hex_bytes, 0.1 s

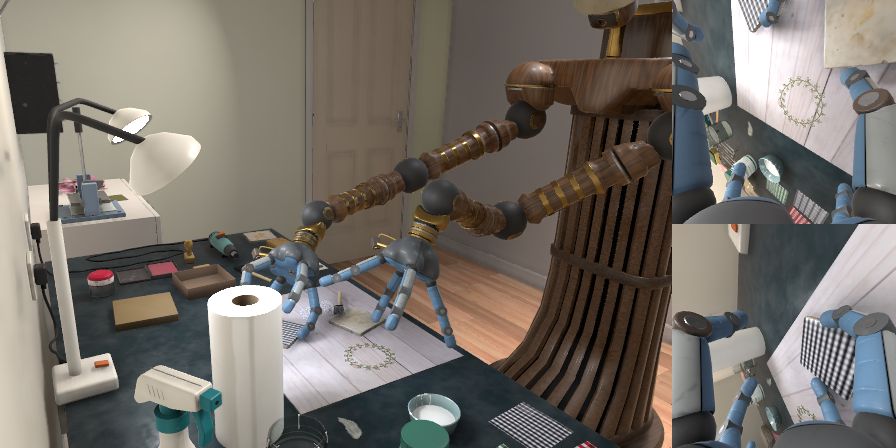R -129 500 995, -31 58 -75, 81 58 11, 137, tips 0 -78 179, 79 0 179, 0 78 179, -78 0 179. L 107 478 939, -43 82 -38, -4 40 91, 195, tips 0 110 179, 143 0 160, 0 -109 179, -146 0 158. Camera 568, 1 28 96, 100 -2 0

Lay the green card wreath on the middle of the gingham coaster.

8008008008008008005F78008008008008008008008008008008008007F77F88027E77EB7DB14C8007DD80780080080080084E800800800800
